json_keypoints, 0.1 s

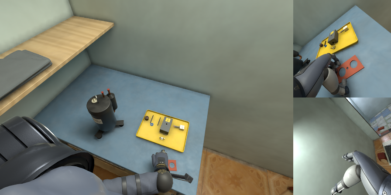R 427 -343 1634, 94 33 -6, 31 -93 -20, 96, tips 15 -12 123, 21 106 124, 4 106 125, -13 107 122, -28 104 102. L 331 75 817, 0 0 -100, -89 -46 0, 29, tips 16 -16 107, 16 -78 108, 6 -44 71, -10 -40 63, -21 -39 57. Base. Head 31 50. Camera 116 39 1598, 55 33 -76, 51 -86 0
{"right": {"points": [314.1, -382.2, 1640.8, 409.2, -288.9, 1645.9, 445.3, -396.6, 1622.2], "thumb": [14.9, -12.0, 123.1], "index": [21.1, 105.6, 124.2], "middle": [3.9, 106.3, 125.3], "ring": [-12.5, 106.7, 121.6], "little": [-28.1, 104.4, 102.2]}, "left": {"points": [331.2, 75.0, 937.3, 309.5, 63.9, 817.2, 353.4, 86.7, 817.3], "thumb": [15.9, -16.3, 107.4], "index": [15.9, -77.5, 108.0], "middle": [6.1, -43.8, 70.8], "ring": [-9.9, -40.1, 62.7], "little": [-21.1, -39.4, 56.6]}, "base": [0.0, 0.0, 0.000], "head": [0.539, 0.869]}

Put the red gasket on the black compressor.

{"right": {"points": [314.9, -382.1, 1640.7, 409.9, -288.8, 1645.7, 446.0, -396.5, 1622.0]}, "left": {"points": [331.6, 74.7, 937.2, 312.4, 65.3, 817.2, 350.5, 85.1, 817.2], "thumb": [15.9, -20.3, 106.5], "index": [16.9, -72.4, 106.1], "middle": [6.1, -43.8, 70.7], "ring": [-9.9, -40.2, 62.7], "little": [-20.7, -39.4, 56.4]}, "head": [0.537, 0.869]}
